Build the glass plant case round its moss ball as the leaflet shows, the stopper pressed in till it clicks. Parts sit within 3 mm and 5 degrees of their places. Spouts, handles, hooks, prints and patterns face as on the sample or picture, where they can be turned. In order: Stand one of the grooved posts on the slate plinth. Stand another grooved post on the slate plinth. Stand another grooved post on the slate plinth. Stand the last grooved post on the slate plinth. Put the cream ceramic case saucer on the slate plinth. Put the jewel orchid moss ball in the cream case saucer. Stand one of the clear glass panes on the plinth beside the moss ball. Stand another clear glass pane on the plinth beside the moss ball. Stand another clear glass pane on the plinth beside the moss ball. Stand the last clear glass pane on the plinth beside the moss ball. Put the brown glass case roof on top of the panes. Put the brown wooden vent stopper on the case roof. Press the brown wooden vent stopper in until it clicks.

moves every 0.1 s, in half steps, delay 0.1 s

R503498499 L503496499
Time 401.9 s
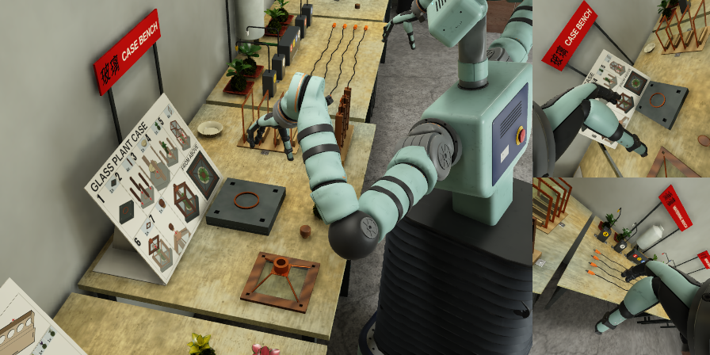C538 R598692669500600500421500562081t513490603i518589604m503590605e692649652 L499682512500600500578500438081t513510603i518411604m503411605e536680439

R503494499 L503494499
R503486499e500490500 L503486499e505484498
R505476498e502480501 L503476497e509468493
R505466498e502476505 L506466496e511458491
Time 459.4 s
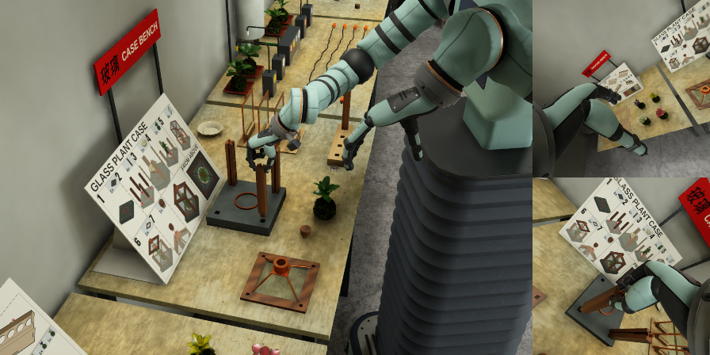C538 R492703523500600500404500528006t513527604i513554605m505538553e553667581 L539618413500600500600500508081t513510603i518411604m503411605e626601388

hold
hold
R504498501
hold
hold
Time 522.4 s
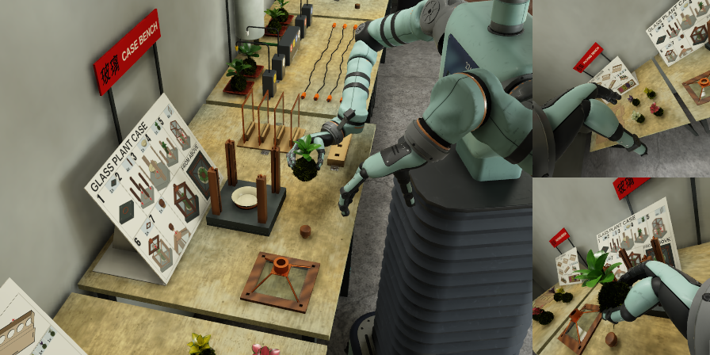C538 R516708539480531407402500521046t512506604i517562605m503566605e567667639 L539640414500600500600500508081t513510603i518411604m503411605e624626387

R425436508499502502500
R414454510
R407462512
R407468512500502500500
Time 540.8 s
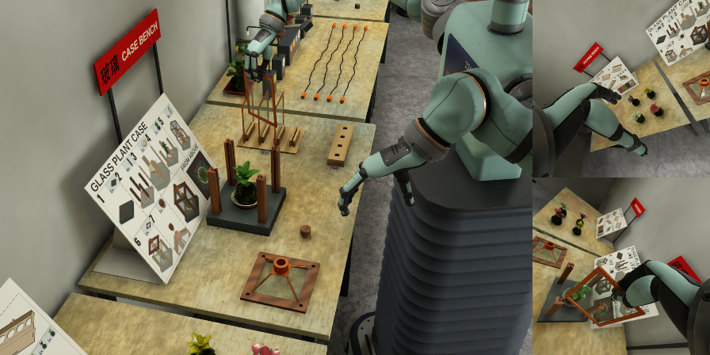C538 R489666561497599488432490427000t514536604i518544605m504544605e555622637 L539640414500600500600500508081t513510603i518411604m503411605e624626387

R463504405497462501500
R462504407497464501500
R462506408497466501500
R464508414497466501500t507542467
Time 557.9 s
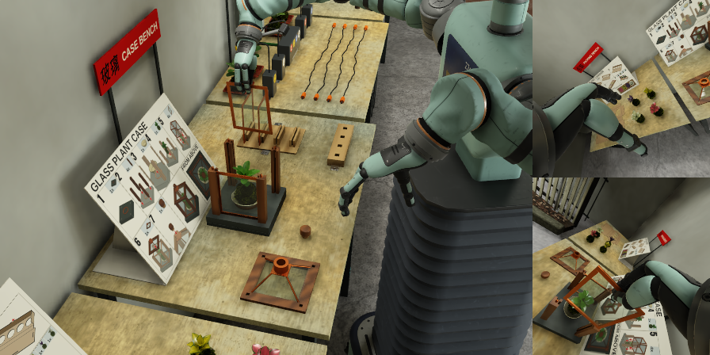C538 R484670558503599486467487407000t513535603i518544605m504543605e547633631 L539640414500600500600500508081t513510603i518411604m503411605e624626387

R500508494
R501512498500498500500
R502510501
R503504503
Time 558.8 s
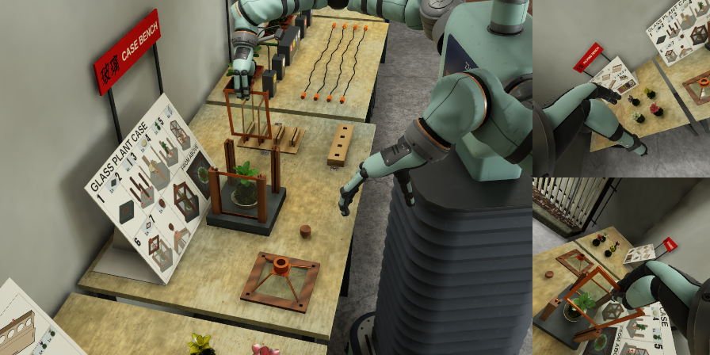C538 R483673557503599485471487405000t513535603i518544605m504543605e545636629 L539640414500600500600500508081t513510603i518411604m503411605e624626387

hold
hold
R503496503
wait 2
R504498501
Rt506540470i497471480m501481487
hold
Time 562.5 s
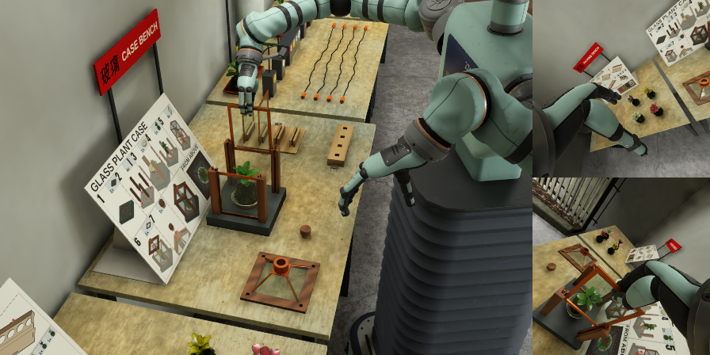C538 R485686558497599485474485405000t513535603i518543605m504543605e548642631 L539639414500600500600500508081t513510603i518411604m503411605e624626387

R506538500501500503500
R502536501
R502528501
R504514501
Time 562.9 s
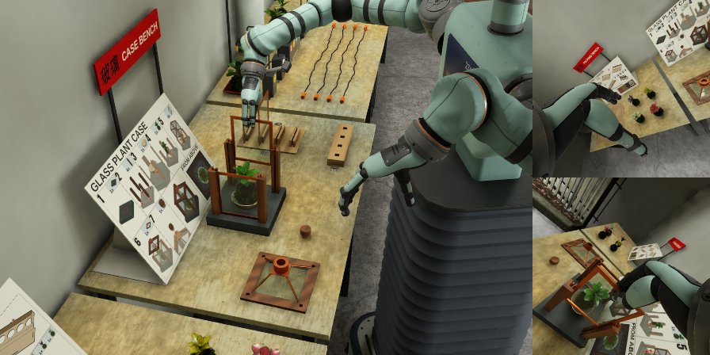C538 R486695557496599486474485405000t513535603i518543605m504543605e548646631 L539640414500600500600500508081t513510603i518411604m503411605e624626387

R504502501
hold
hold
hold
R502504501
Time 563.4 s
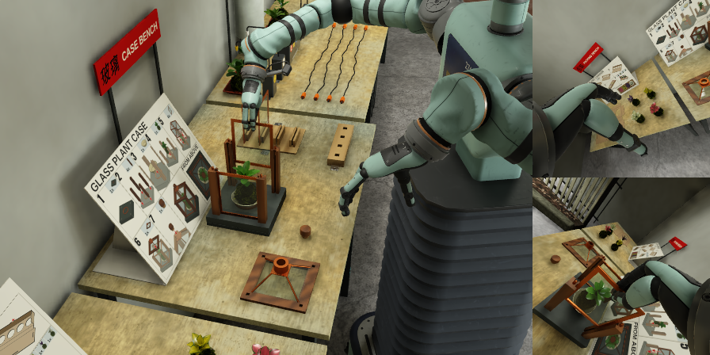C538 R486696557496599486474485405000t513535603i518543605m504543605e548647631 L539640414500600500600500508081t513510603i518411604m503411605e624626387

R502512501
R502528501
R502542501
R501548503
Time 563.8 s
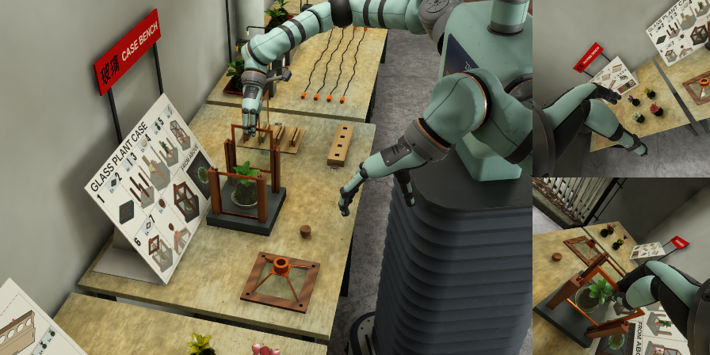C538 R486702557496599486474485405000t513535603i518543605m504543605e549651630 L539640414500600500600500508081t513510603i518411604m503411605e624626387

R504548501
R504538501
R502526501
R501518503
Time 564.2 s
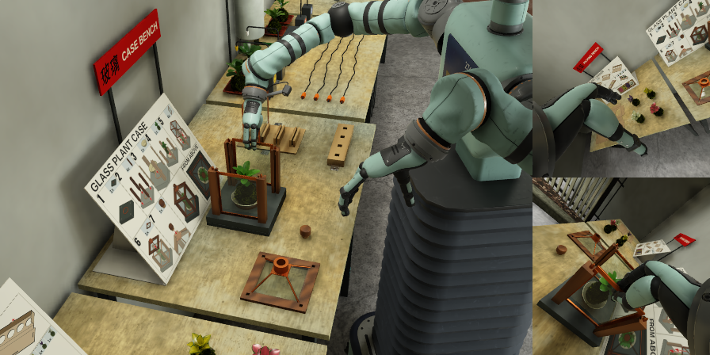C538 R486712557496599486474485405000t513535603i518543605m504543605e549656628 L539640414500600500600500508081t513510603i518411604m503411605e624626387

R502514501
R502508501
R501504503
hold
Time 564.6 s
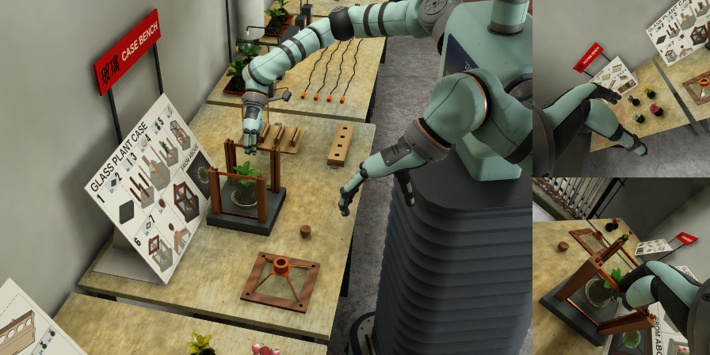C538 R486714557496599486474485405000t513535603i518543605m504543605e549658628 L539640414500600500600500508081t513510603i518411604m503411605e624626387

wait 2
Rt504532481i497478487m501484490
Rt501512495i499492496m500494497
Rt500499500i500501500m500501500
Rt500499500i500501500
Rt500499500i500502500m500502500
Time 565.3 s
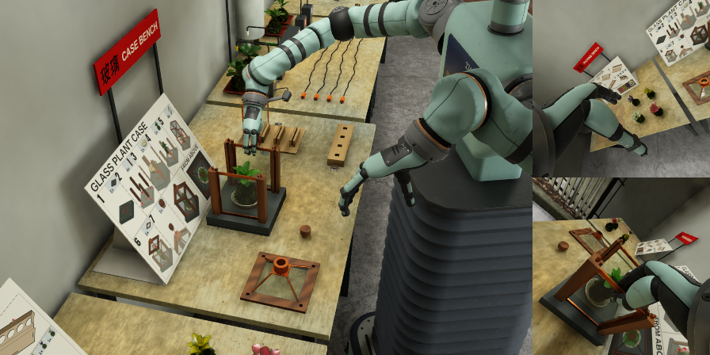C538 R486714557496599486474485405000t513532604i518545605m503545606e549658628 L539640414500600500600500508081t513510603i518411604m503411605e624626387

Rt500499500i500502500m500502500
Rt500495500i500505500m500507500
Rt500493500i500506500m500507499
Rt500495500m500505499
Ri500502500m500502500
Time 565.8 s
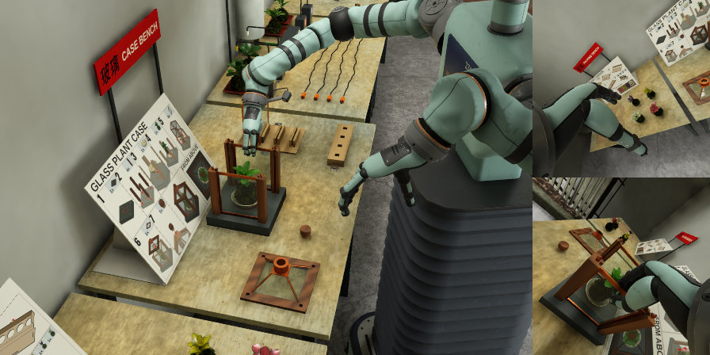C538 R486715557496599486474485405011t513527604i518551605m503552605e549658628 L539640414500600500600500508081t513510603i518411604m503411605e624626387

hold
R502490501
R502480501
R502464501e497474508
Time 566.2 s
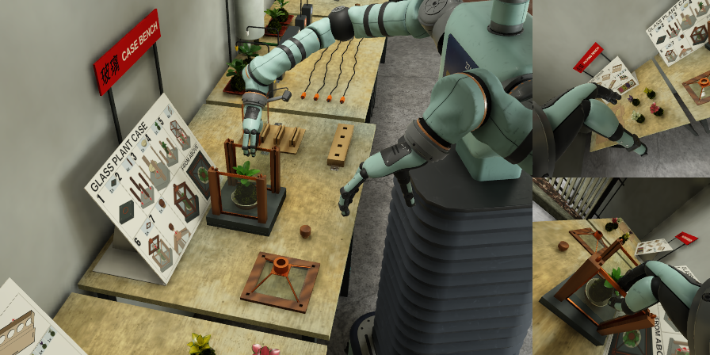C538 R486713557496599486474485405014t513526604i518552605m503553605e549657628 L539640414500600500600500508081t513510603i518411604m503411605e624626387

R502450501
R504458501
R504474501
R502488501
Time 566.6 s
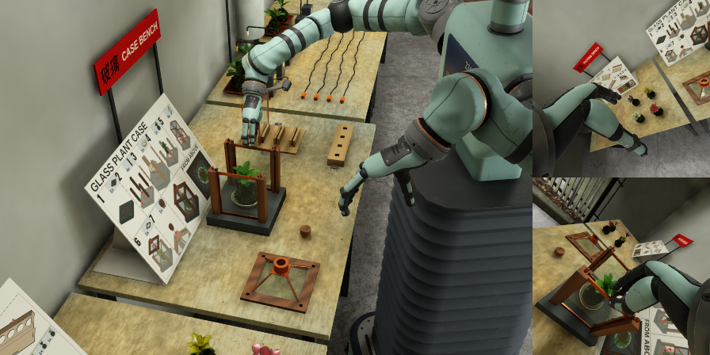C538 R486705557496599486474485405014t513526604i518552605m503553605e549652630 L539640414500600500600500508081t513510603i518411604m503411605e624626387

hold
hold
hold
hold
Re503512499
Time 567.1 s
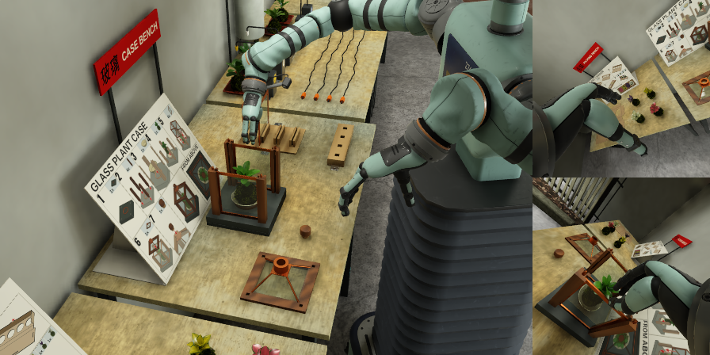C538 R486705557496599486474485405014t513526604i518552605m503553605e549652630 L539640414500600500600500508081t513510603i518411604m503411605e624626387

Re508532496
Re513548494
Re514552490
Re513554486
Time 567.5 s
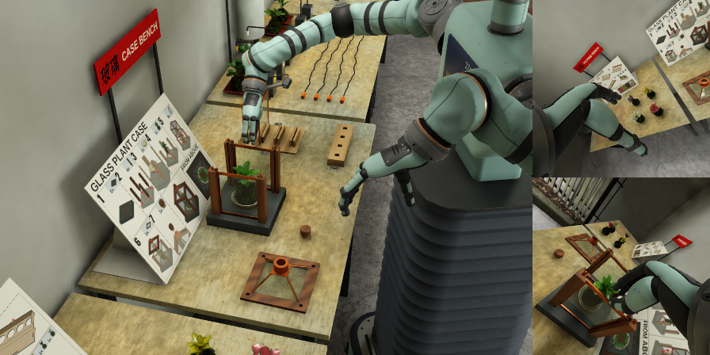C538 R486705557496599486474485405014t513526604i518552605m503553605e551661628 L539640414500600500600500508081t513510603i518411604m503411605e624626387

Re512548483
hold
hold
R502496501
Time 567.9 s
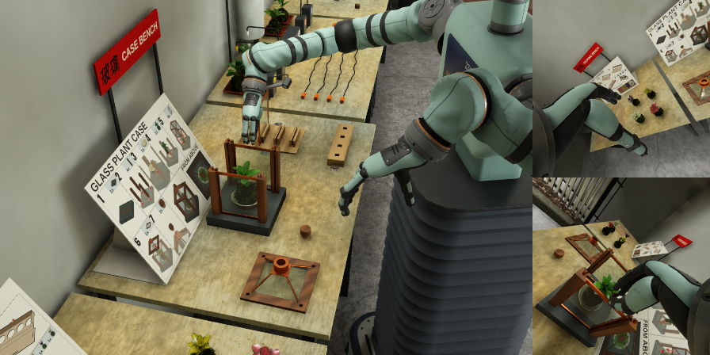C538 R486705557496599486474485405014t513526604i518552605m503553605e552667626 L539640414500600500600500508081t513510603i518411604m503411605e624626387

hold
hold
R494494504t500503501i500496500m500495500
R485492507
R461484514503500499500t500504500i500495500m500494500
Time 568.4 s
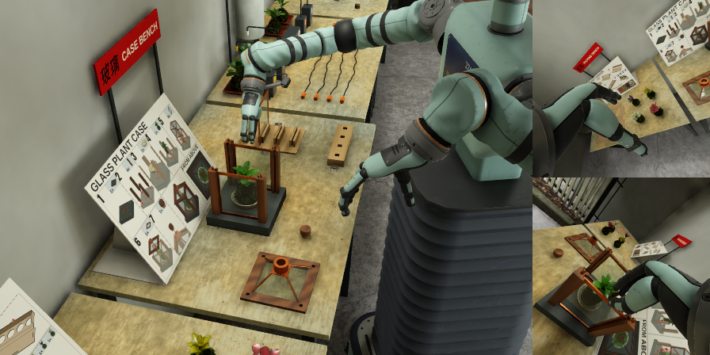C538 R484704558496599486474485405009t513528605i518549605m503549606e551666626 L539639414500600500600500508081t513510603i518411604m503411605e624626387

R439478523507502498500t500506500i500495500m500494500
R425476527514502496500i500495500m500494500
R423480528518502496500t500505500i500495500
R442492520518502496500t500504500m500499500
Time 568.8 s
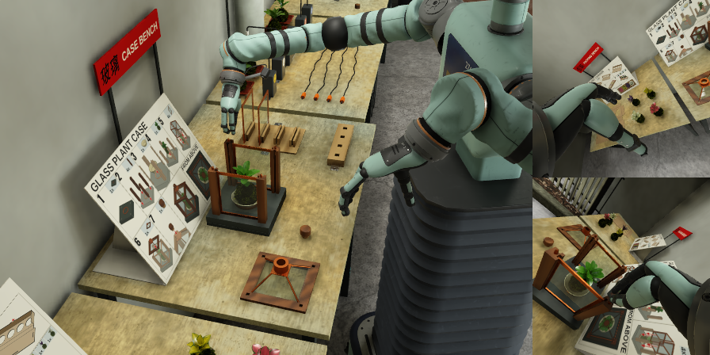C538 R469700564499600494473494404000t513533605i518544606m503543606e541659615 L539639414500600500600500508081t513510603i518411604m503411605e624626387

R466506514513500498500t501513495i499491496m500495497
R487510508506500500500t504529485i497480490m501490494
R499508504t505534479i497477487m501488493
R501504503t504524487i497483491m501492496
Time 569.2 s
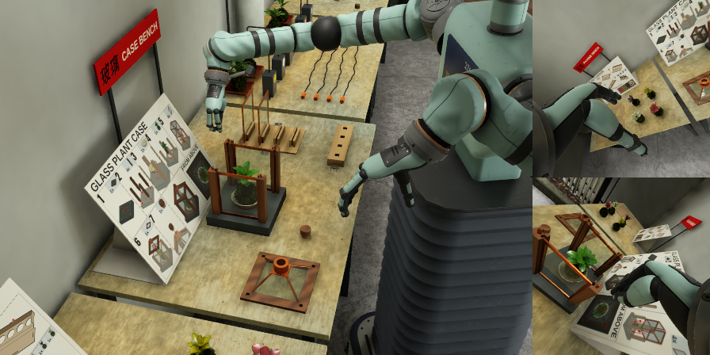C538 R464702565501600500472500404000t511541602i518540605m503540604e537657609 L539640414500600500600500508081t513510603i518411604m503411605e624626387

Rt503513493i498490495m501496498
Rt501505497i500496498m499498499
R502498501t500497500i500502501m498501501
Rt499497500
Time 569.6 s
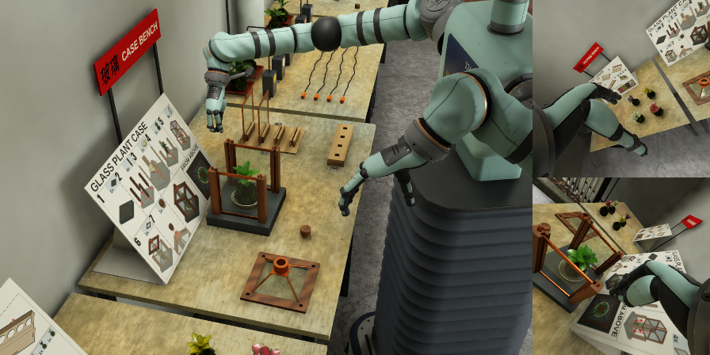C538 R464702566500600500472500404000t512540602i520540605m503540604e537657609 L539640414500600500600500508081t513510603i518411604m503411605e624626387

hold
hold
hold
R504504501
R506512502
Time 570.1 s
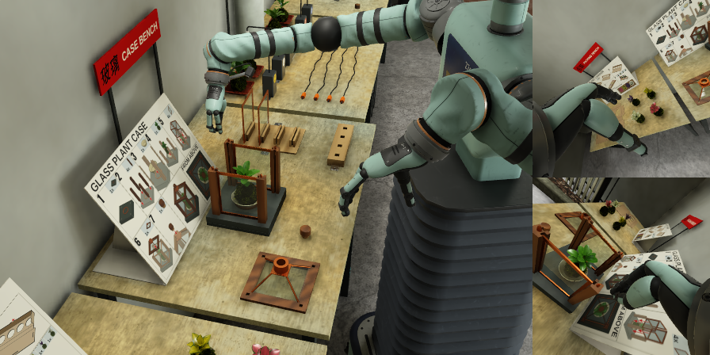C538 R464703566500600500472500404000t511538602i519542605m503541605e537657609 L539640414500600500600500508081t513510603i518411604m503411605e624626387

R506520502
R506524500
R506522500
R508520503
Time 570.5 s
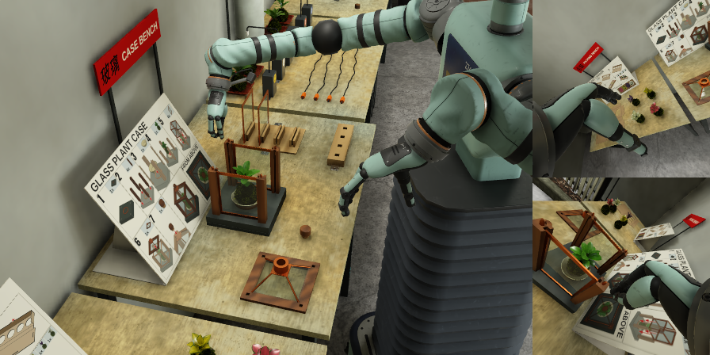C538 R465708565500600500472500404000t511538602i519542605m503541605e538660608 L539640414500600500600500508081t513510603i518411604m503411605e624626387

R510510501
R511500498
R511498498
R508498501
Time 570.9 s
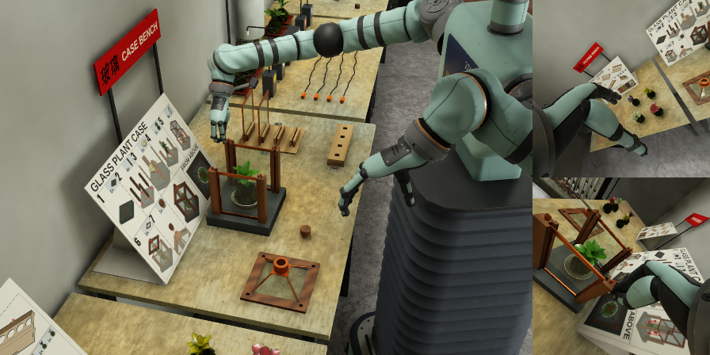C538 R466710565500600500472500404000t511538602i519542605m503541605e539662610 L539640414500600500600500508081t513510603i518411604m503411605e624626387

hold
R499494502
R497480503t499499500
R497466503
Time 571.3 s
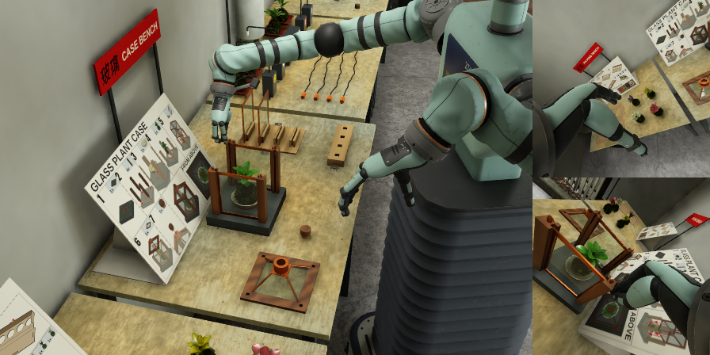C538 R466710565500600500472500404000t511538602i519542605m503541605e539661610 L539640414500600500600500508081t513510603i518411604m503411605e624626387

R499458504
R499458502i501500500
R501474503
hold
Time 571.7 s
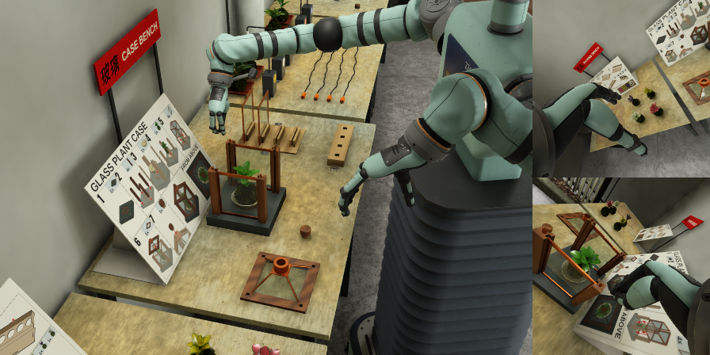C538 R465702565500600500472500404000t511537602i520542605m503541605e538658611 L539640414500600500600500508081t513510603i518411604m503411605e624626387

hold
R502498501i499500500
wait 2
R505498504499504502500m499501501
R507498511499508502500t500496500i501502501m499504501
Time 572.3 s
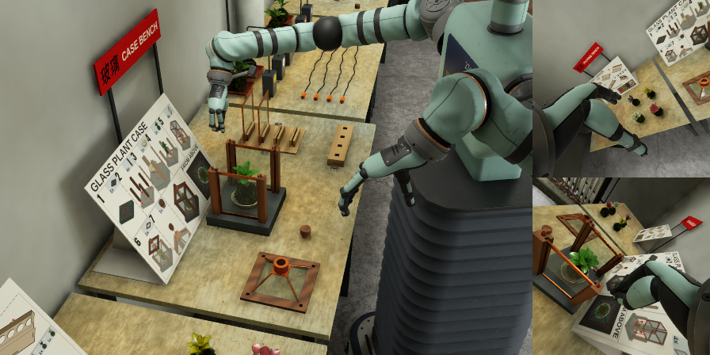C538 R465701565500600500472500404000t511537602i519542605m503541605e539658612 L539640414500600500600500508081t513510603i518411604m503411605e624626387

R510498525498514499500t499490501i501509501m499510501
R517500538498524499500t500486501i501513501m499513501
R522502548497530501500i500512501m500510500
R524500553497534501500t501494501m501505500
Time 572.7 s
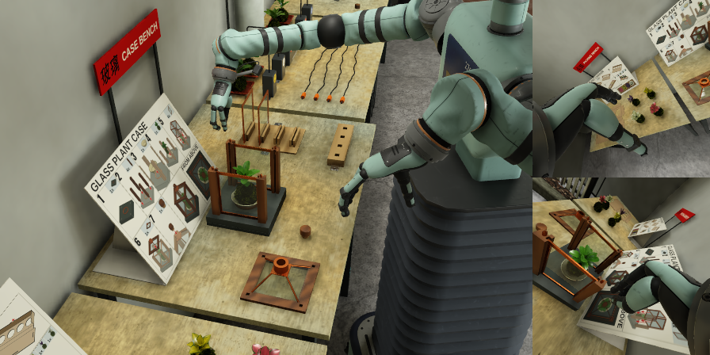C538 R468702571500600499458499409011t511527603i520549607m501551606e545659621 L539640414500600500600500508081t513510603i518411604m503411605e624626387

R523500555497536501500i499503499
R523502555497536501500
R523502555497536501500t501501500i499500499m501500499
R523502555497536501500t501501500
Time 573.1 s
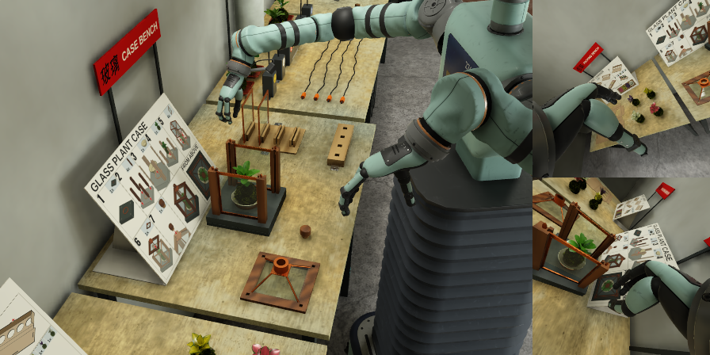C538 R473703583498600498435497424018t511523604i519554606m503554606e555658634 L539639414500600500600500508081t513510603i518411604m503411605e624626387

R523502555500536500500i499500500
R523502555500536500500t501501501
R524502553497536501500i499499500
R524502553497536501500
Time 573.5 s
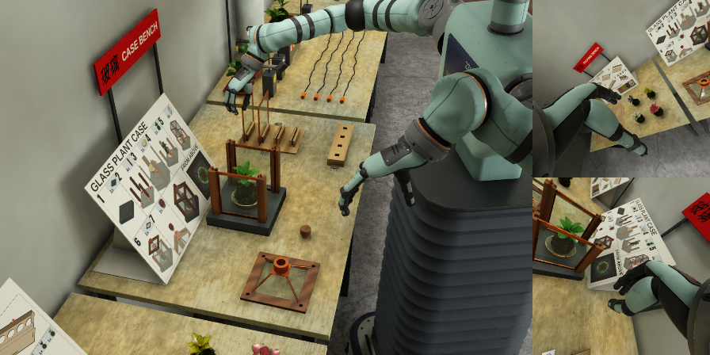C538 R478704595497600498416496446017t512524604i518554606m503554605e565655643 L539639414500600500600500508081t513510603i518411604m503411605e624626387

R524500553499536502500
R523500555499536502500
R523502555499536502500
R526502553499538502500
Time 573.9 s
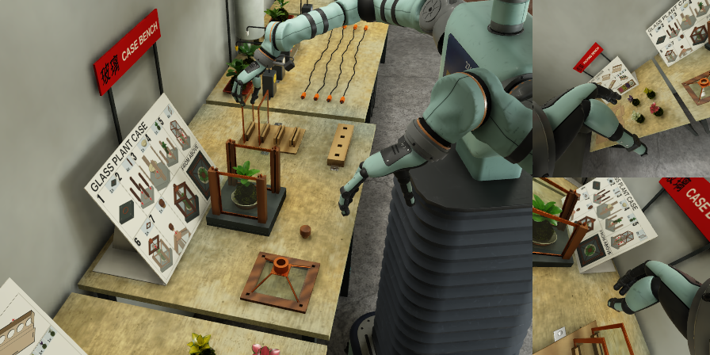C538 R483705607494600498404494471016t513525605i518553606m503554605e573651648 L539639414500600500600500508081t513510603i518411604m503411605e624626387

R524502553499538502500
R524502553500536500500
R524502553502536501500
R524504553501536503500
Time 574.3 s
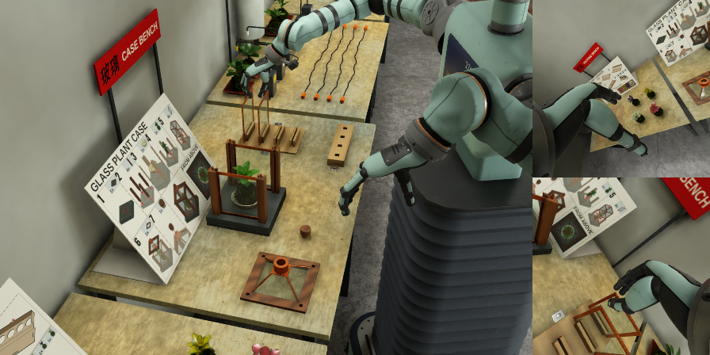C538 R488706619493600500400493500016t513525605i518553606m503554605e580648652 L539639414500600500600500508081t513510603i518411604m503411605e624626388

R522506546499532502500
R518510540500526500500
R512518525502518501500
R507520511502510501500
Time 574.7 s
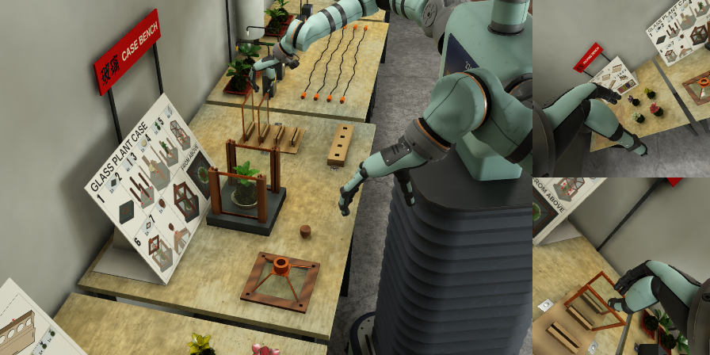C538 R492708629492600502403492522016t513525605i518553606m503554605e584648653 L539639414500600500600500508081t513510603i518411604m503411605e624626388

R503514503
R501506503
hold
R503498499
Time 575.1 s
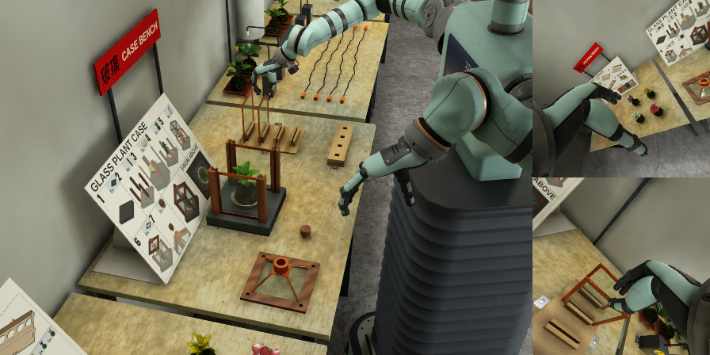C538 R492711630492600502403492525016t513525605i518553606m503554605e584650653 L539640414500600500600500508081t513510603i518411604m503411605e624626388

hold
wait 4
R500496500
hold
hold
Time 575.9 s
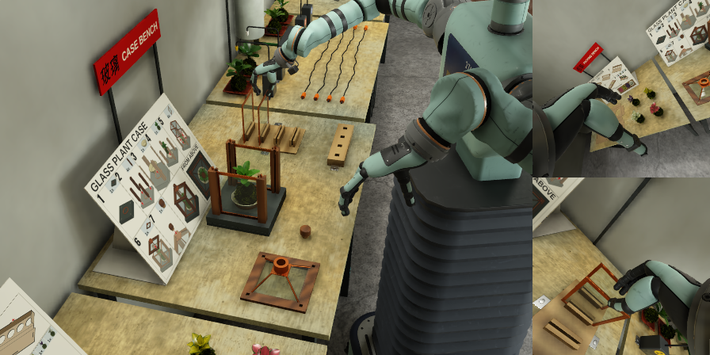C538 R492711630492600502403492524016t513525605i518553606m503554605e584650653 L539639414500600500600500508081t513510603i518411604m503411605e624626388

R503496499
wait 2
R502500501
R502506501
R502516501
R502526501498500499500
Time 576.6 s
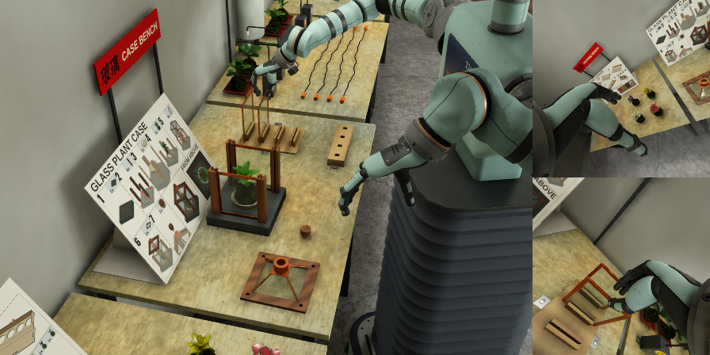C538 R492713630492600502403492525016t513525605i518553606m503554605e584651652 L539639414500600500600500508081t513510603i518411604m503411605e624626388

R502528501
R504526501t500504500i500496500m500497500
R504516501t500506500i500494500m500495500
R502506501i500493500m500495500
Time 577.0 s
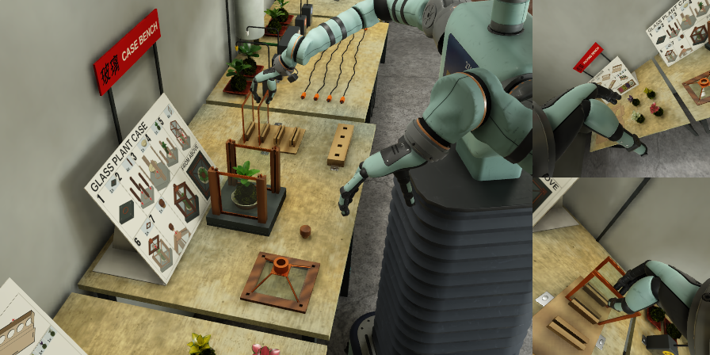C538 R492719630492600501403492525013t513527605i518552606m503553605e584655651 L539640414500600500600500508081t513510603i518411604m503411605e624626388

R502500501t500506500i500493500m500495500
Rt500505500i500493499m500495500
Rt500506500i500495499m500495500
Rt500501499i500497499m500495500
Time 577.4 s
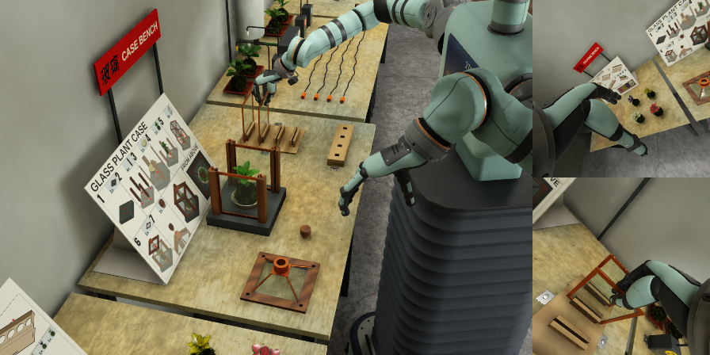C538 R492720630492600501403492525001t513532605i518545606m503546605e584656651 L539639414500600500600500508081t513510603i518411604m503411605e624626388

Rt501511496i499491497m500498499
Rt504529485i498479490m501492495
Rt507543470i497470481m501487491
Rt508544465i497468477m501486490
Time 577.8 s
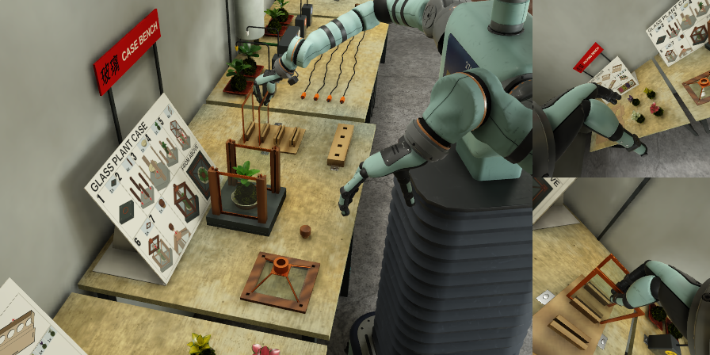C538 R492720630492600501403492525000t513534604i518543606m504544605e584656651 L539640414500600500600500508081t513510603i518411604m503411605e624626388

Rt508544466i497467477m500485490
Rt508543466
Rm501485491
hold
hold
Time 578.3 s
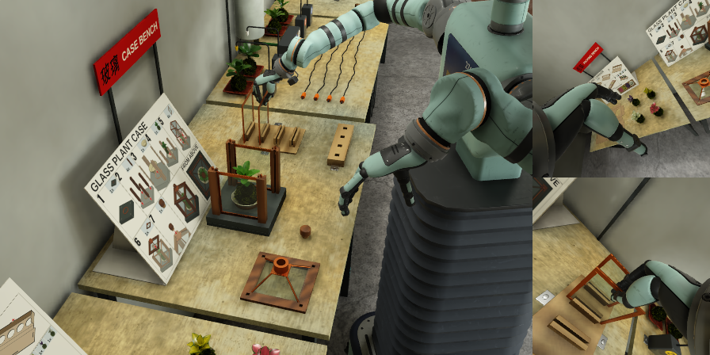C538 R492720630492600501403492525000t513535604i518543606m504544604e584656651 L539640414500600500600500508081t513510603i518411604m503411605e624626388

R503492499
R503486499
R502476501
R503464499
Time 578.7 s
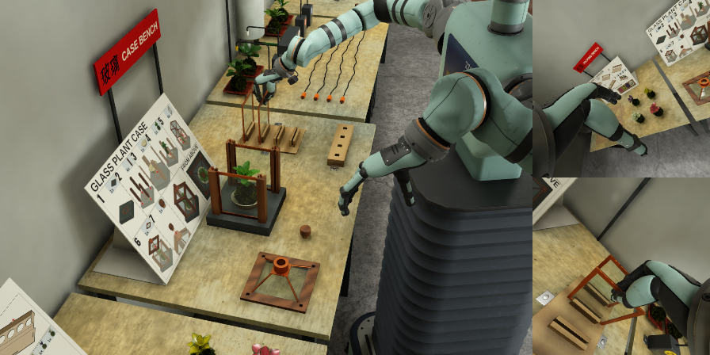C538 R492719630492600502403492525000t513535604i518543606m503544604e584654652 L539640414500600500600500508081t513510603i518411604m503411605e624626388

R503452491
R503442480e492466504
R504434457e490468503
R506430439499500502500e485476499
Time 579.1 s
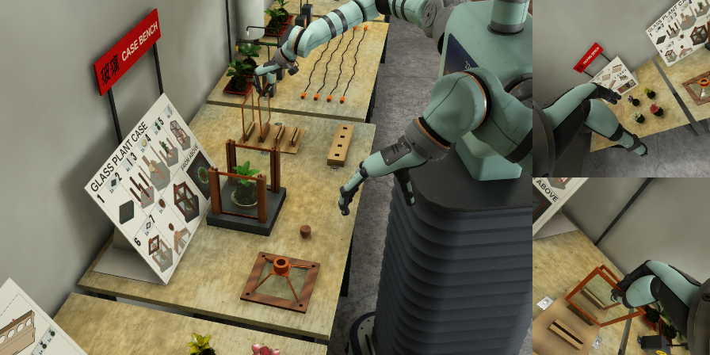C538 R492708626492600502403492525000t513535604i518543606m503544605e583647653 L539639414500600500600500508081t513510603i518411604m503411605e624625387

R507428426
R507424420497500501500
R507424418497502501500
R507426418
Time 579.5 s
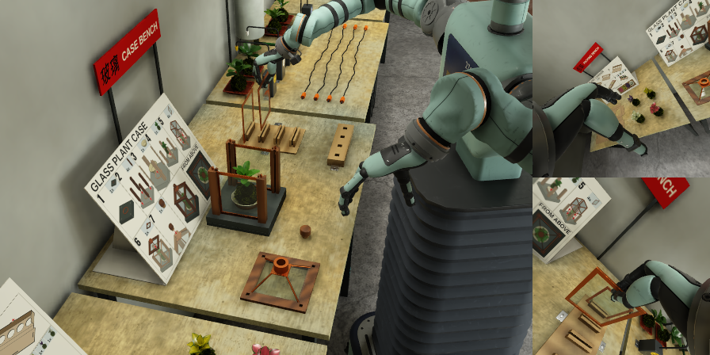C538 R493692610491600501404491525000t513535604i518543606m503544605e576645651 L539640414500600500600500508081t513510603i518411604m503411605e624626387

R507428418499500502500
R508434416
R508450410497500501500
R508466403
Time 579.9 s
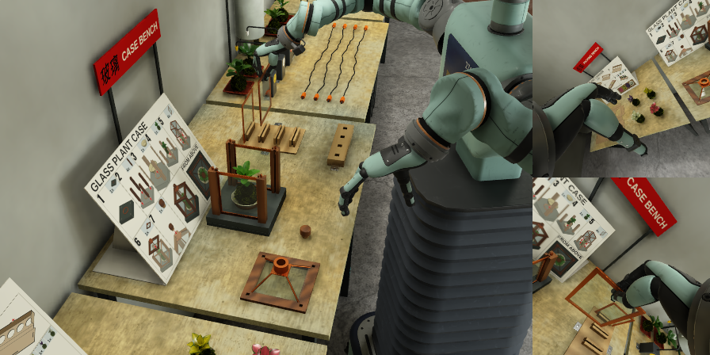C538 R494678591489599501404490526000t513535604i518543606m503544605e563646644 L539640414500600500600500508081t513510603i518411604m503411605e624626388

R508476397499502504500
R509482395
R509482395497500503500
R511480396497500503500
